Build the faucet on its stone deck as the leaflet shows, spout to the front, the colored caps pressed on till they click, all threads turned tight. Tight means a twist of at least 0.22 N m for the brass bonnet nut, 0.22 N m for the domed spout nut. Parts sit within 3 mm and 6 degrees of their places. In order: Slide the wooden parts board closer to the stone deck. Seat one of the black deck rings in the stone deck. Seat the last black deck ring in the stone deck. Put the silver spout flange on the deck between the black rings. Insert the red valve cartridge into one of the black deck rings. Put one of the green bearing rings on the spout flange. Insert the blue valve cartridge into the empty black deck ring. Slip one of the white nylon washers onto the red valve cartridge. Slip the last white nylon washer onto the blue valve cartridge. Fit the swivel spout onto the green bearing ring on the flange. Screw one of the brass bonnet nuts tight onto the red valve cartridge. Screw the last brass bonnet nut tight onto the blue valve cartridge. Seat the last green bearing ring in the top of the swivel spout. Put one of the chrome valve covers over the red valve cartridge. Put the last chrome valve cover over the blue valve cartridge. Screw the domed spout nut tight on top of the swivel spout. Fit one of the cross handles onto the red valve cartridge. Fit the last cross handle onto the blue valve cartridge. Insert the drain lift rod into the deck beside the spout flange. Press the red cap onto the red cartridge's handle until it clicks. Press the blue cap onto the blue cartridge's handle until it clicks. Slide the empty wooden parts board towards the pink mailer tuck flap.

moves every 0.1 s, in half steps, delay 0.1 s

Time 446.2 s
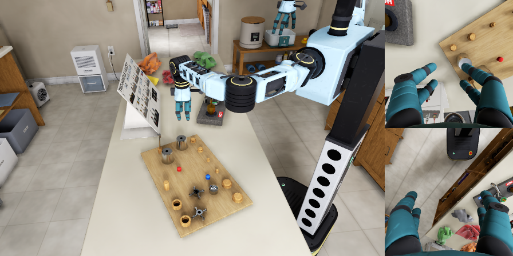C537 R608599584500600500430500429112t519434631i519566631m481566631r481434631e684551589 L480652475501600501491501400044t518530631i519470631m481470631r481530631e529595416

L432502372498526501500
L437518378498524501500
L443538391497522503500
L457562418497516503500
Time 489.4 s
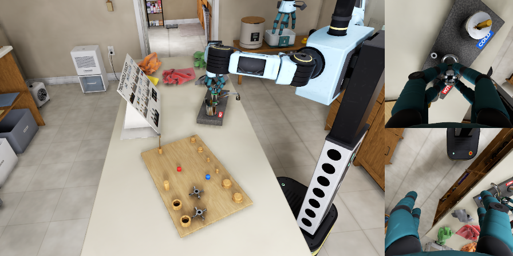C537 R608599585500600500430500429112t519434631i519566631m481566631r481434631e684551589 L518661545500600500598500520006t519513631i519491631m481489631r481516630e518590470

L502498496500654500500t499492497i500512495m500513495r500489496e500506503
L502498496500652500500i500512495
L502498496500654500500
L502498493500654500500e500502500
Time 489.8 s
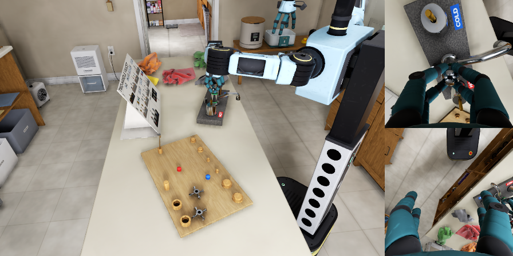C537 R608599585500600500430500429112t519434631i519566631m481566631r481434631e684551589 L518661546500600500581500441004t520511630i519492631m481491630r481513630e517591470

L500498494500654500500
L500498494500652500500
L499498493500652500500e500502500
L499498493500652500500
